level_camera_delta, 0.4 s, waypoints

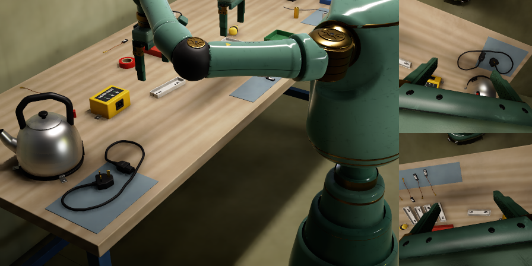R 84 741 1771, 0 100 0, -47 0 -88, 110. L -138 717 1448, 0 100 0, -47 0 -88, 110. Base. Camera 1006, -1 54 84, 100 2 0

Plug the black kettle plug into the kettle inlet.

R501500500500500500500 L501500500500500500500 B528532457
